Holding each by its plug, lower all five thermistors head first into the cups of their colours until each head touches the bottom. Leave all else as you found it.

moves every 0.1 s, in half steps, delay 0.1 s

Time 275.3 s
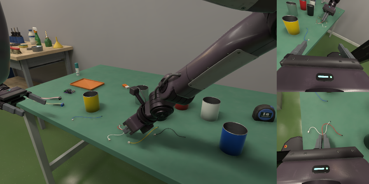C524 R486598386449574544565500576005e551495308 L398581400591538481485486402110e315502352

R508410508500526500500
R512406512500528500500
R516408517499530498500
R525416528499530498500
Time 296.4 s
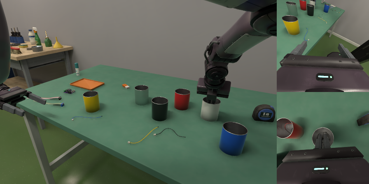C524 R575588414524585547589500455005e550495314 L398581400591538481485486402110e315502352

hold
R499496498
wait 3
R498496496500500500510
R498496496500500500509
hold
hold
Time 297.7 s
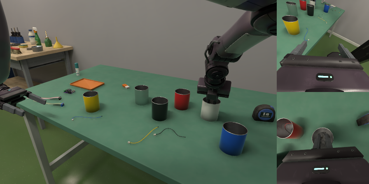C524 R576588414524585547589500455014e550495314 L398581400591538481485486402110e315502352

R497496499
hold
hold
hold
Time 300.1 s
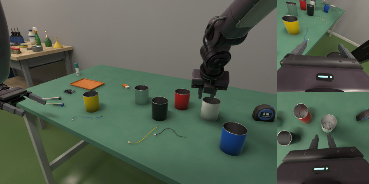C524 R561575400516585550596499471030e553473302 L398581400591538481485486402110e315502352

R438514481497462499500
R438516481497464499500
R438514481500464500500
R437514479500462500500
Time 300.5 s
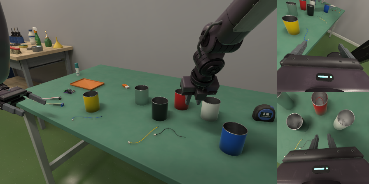C524 R547579396502586551600498499030e553471302 L398581400591538481485486402110e315502352

R436514477497462499500
R437514479497464499500
R439514480497464499500
R439514478497464499500
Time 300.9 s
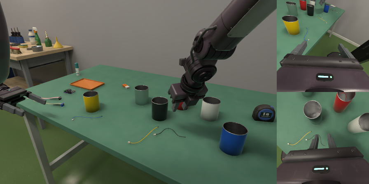C524 R534582392488587549596498527030e553471302 L398581400591538481485486402110e315502352

R439514478500464500500
R436516477500462500500
R438516476497462499500
R438514476497464499500
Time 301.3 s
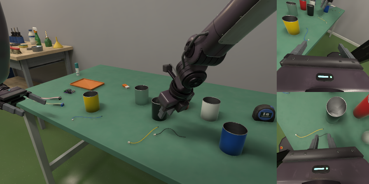C524 R520586387476587542584497554030e553474303 L398581400591538481485486402110e315502352

R440514477497464499500
R440514477497464499500
R440514477497464499500
R440514476498462501500
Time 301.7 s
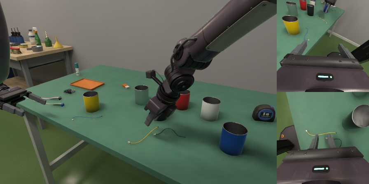C524 R507589383466588532566498575030e553480305 L398581400591538481485486402110e315502352

R440514476498462501500
R440514477497464499500
R446514480499466498500
R452512479499470498500
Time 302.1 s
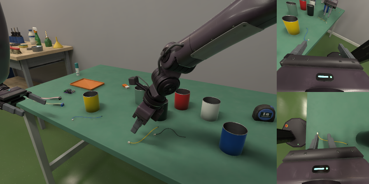C524 R494593378458589520542499591030e552489307 L398581400591538481485486402110e315502352

R467508484497480499500
R478504490498488501500
R489502494500494500500
hold
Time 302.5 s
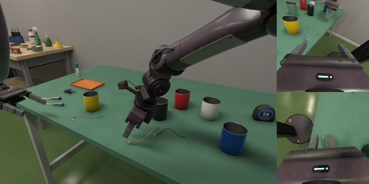C524 R487595375456589513529500596030e551495310 L398581400591538481485486402110e315502352

hold
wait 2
R502500499
hold
hold
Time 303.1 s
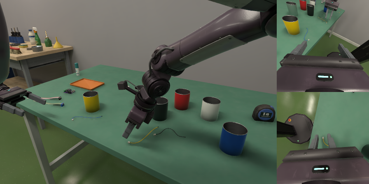C524 R487595376457589513529500596030e551495310 L398581400591538481485486402110e315502352

hold
R499506498
R498516496
R497530497
R497538497
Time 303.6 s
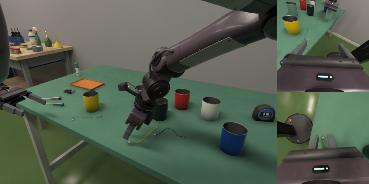C524 R487597375457589513529500596030e550496310 L398581400591538481485486402110e315502352

R498532496500502500500
R499520498
R499508498
hold
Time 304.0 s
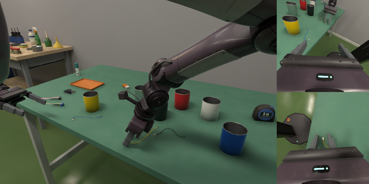C524 R487604375457589513529500596030e549501311 L398581400591538481485486402110e315502352

hold
R499498498500500500470
hold
hold
hold
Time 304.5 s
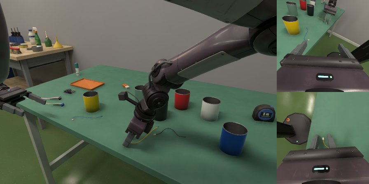C524 R487604375457589513529500596023e549501311 L398581400591538481485486402110e315502352

hold
hold
hold
hold
R497490499
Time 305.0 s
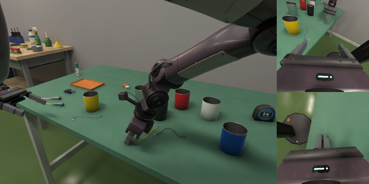C524 R487604375457589513529500596005e549501311 L398581400591538481485486402110e315502352

R496476502502502499500
R493454505
R492434506504504498500
R490418507504504498500
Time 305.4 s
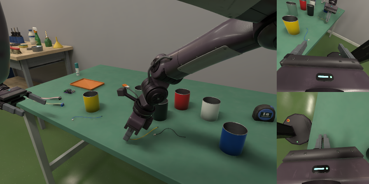C524 R486599376457589515530499595005e550498311 L398581400591538481485486402110e315502352

R484410509506504498500
R473416518506506498500
R462428527504506500500
R445442539504506498500
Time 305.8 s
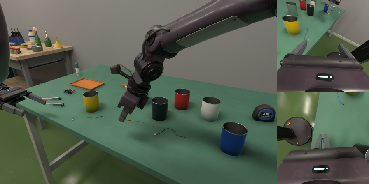C524 R482580379459589520534495594005e552490309 L398581400591538481485486402110e315502352

R430452549506506498500e477558558
R421460555506504498500
R418464557506504498500
R418466557506506498500
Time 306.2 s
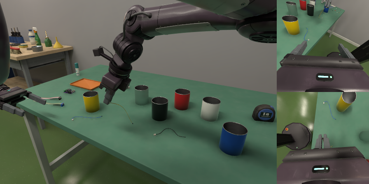C524 R468569390461589525538491592005e547500320 L398581400591538481485486402110e315502352

R418464557506506498500
R418464557506506498500
R418464557506506498500e429500595
R418466557506506498500e437474592
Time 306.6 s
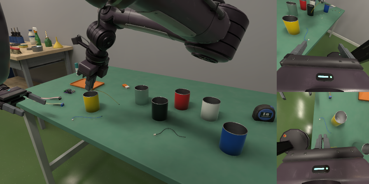C524 R450562403464588529542487590005e534511339 L398581400591538481485486402110e315502352

R423468554506506498500e437464583
R433474548506506498500e439468567
R443478539506506498500e444478552
R455486532506506500500e452492535
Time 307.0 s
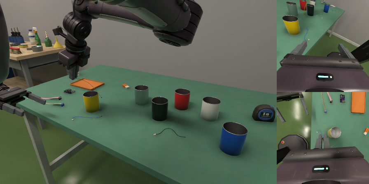C524 R433555416467588534545483588005e520504358 L398581401591538481485486402110e315501352

R463492526506506500500e456502525
R467496525506504498500e459502522
R468498522506504498500e461498521
R468498522506506498500
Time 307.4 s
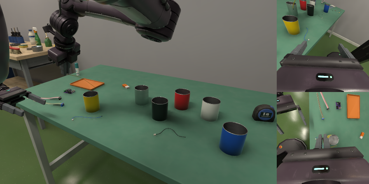C524 R423554423470587539548479585005e510503364 L398581400591538481485486402110e315501352

R468498522506506498500
R472496521506506500500
R477498516504504500500
R487498510504502498500
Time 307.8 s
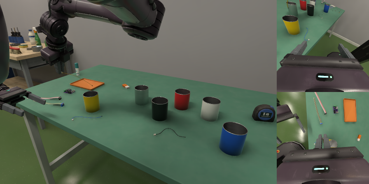C524 R416553429473586544552475582005e502502368 L398581400591538481485486402110e315502352

R493498505502502499500
R498498501
hold
hold
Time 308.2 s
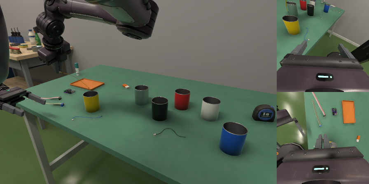C524 R414554431475586545553473581005e499502369 L398581400591538481485486402110e315502352

hold
hold
hold
R503498497
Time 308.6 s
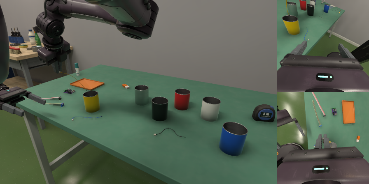C524 R414554431474586545553473581005e499502369 L398581400591538481485486402110e315502352

hold
hold
hold
hold
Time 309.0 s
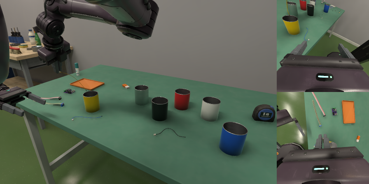C524 R414553431474586545553473581005e500502369 L398581400591538481485486402110e315502352

hold
hold
hold
hold
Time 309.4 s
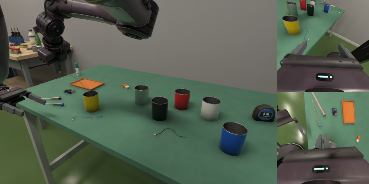C524 R414554431474586545553473581005e500502369 L398581400591538481485486402110e315502352

hold
hold
hold
hold
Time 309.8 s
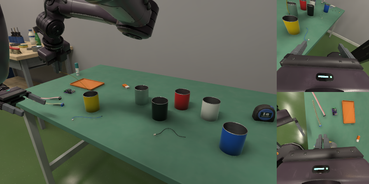C524 R414554431474586545553473581005e500502369 L398581400591538481485486402110e315502352

R504502498
R504510498
R506520498
R506530498
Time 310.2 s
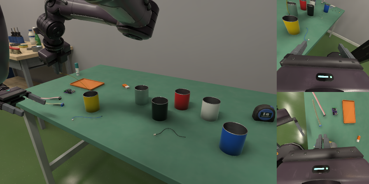C524 R414555431474586545553473581005e500502369 L398581400591538481485486402110e315502352

R511538500502500499500
R516542502
R522542506
R527542508
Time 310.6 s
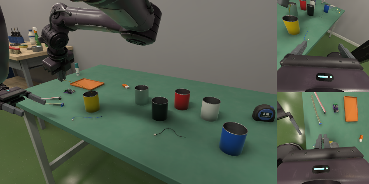C524 R416564431475586545553473581005e501505367 L398581400591538481485486402110e315502352

R532542508
R534542508
R529540507
R522538506
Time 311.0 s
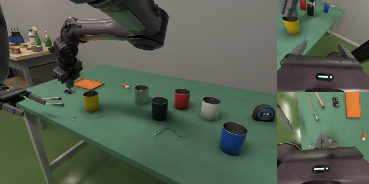C524 R423574434475586545553473580005e506508364 L398581400591538481485486402110e315502352

R511530500
R503524497
R497516497
R497508497
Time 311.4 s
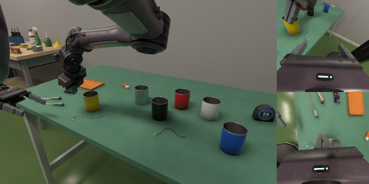C524 R424581434475585545553473581005e507510363 L398581400591538481485486402110e315502352

R498502496
hold
hold
hold
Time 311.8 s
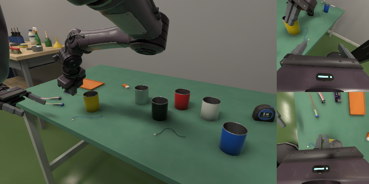C524 R424582434475585546553473580005e506511363 L398581400591538481485486402110e315502352

R501498497500500500527
hold
hold
hold
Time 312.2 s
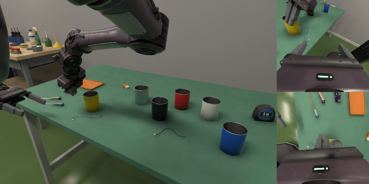C524 R424582434475585545553473581005e506511363 L398581400591538481485486402110e315502352

hold
hold
hold
hold
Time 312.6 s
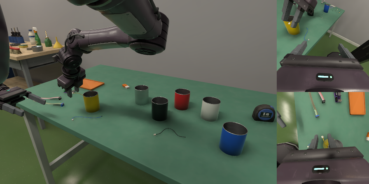C524 R424582434475585545553473581032e506511363 L398581400591538481485486402110e315502352

hold
hold
hold
hold
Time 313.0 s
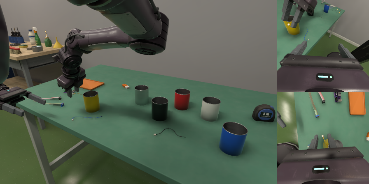C524 R424582434475585545553473581032e506511363 L398581400591538481485486402110e315502352

R502496499
hold
hold
hold
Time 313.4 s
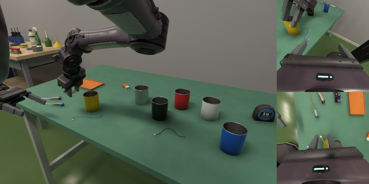C524 R424581434475585545553473581032e506511363 L398581400591538481485486402110e315502352

hold
hold
hold
hold
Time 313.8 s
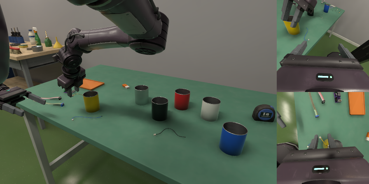C524 R424581434475585545553473581032e506511363 L398581400591538481485486402110e315502352

hold
hold
hold
hold
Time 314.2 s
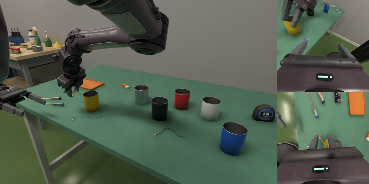C524 R424581434475585545553473581032e506511363 L398581400591538481485486402110e315502352

hold
hold
hold
hold
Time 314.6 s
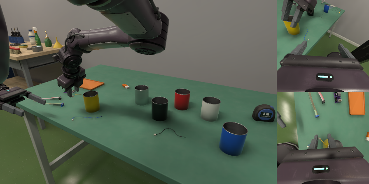C524 R424581434475585545553473581032e506511363 L398581400591538481485486402110e315502352

hold
hold
hold
hold
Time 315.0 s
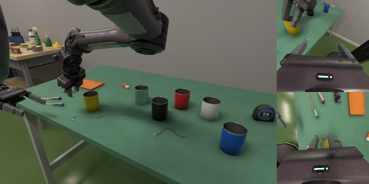C524 R424581434475585545553473581032e506511363 L398581400591538481485486402110e315502352

hold
hold
hold
hold
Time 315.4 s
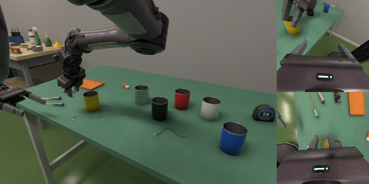C524 R424581434475585545553473581032e506511363 L398581400591538481485486402110e315502352

hold
hold
hold
hold
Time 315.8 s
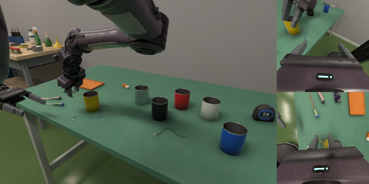C524 R424581434475585545553473581032e506511363 L398581400591538481485486402110e315502352

hold
hold
hold
hold
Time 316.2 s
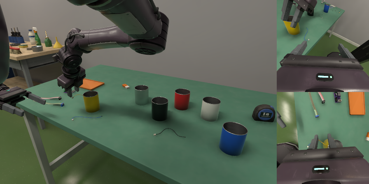C524 R424581434475585545553473581032e506511363 L398581400591538481485486402110e315502352

hold
hold
hold
R504492494499504503497
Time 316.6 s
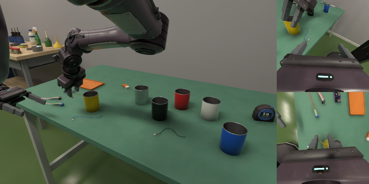C524 R424581434475585545553473581032e506511363 L398581400591538481485486402110e315502352

R506484489499506503500
R510472483497510503500
R514460477494514507500
R514450472493518509500
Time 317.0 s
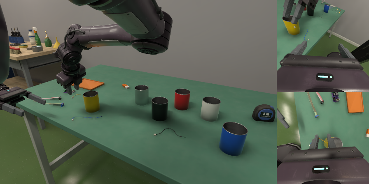C524 R425577432475586545558476577029e508510362 L398581400591538481485486402110e315502352

R510446467493520509500
R502454458493520509500
R496472450493520509500
R492508451493520509500
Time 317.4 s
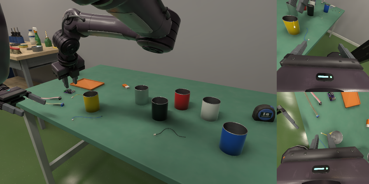C524 R426567424476586545571484569029e511509361 L398581400591538481485486402110e315502352

R491542458493520509500
R495572474493518509500
R499588487493518509500
R502590495493518509500
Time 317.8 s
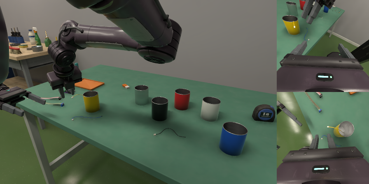C524 R425578417476587544581493558029e512515357 L398581400591538481485486402110e315502352

R500580496495516509500
R500558496498512505500
R503534497499508503500
R503514497
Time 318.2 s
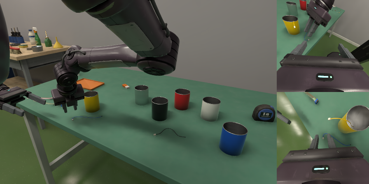C524 R424594416477587543587499548029e511521353 L398581400591538481485486402110e315502352

R501502497
hold
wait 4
R500498500
hold
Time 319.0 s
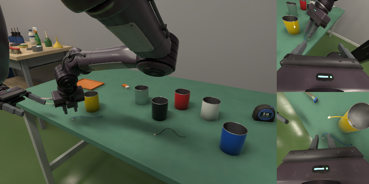C524 R424595416477587543588500548029e510522353 L398581400591538481485486402110e315502352

hold
hold
R501508497
R501518497501498502500
R503530497
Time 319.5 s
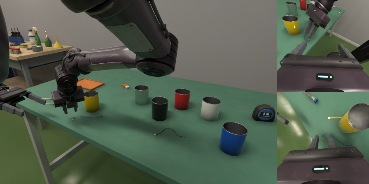C524 R424595417477587543588500548029e510522353 L398581400591538481485486402110e315502352

R503538497500498500500
R501532497500498500500
R501520497501498502500
R501510497
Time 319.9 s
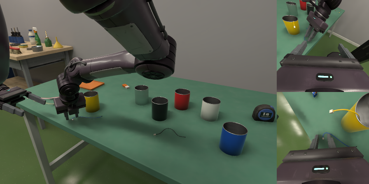C524 R424603416476587543587500549029e509523352 L398581400591538481485486402110e315502352

hold
hold
R501498497500500500471
hold
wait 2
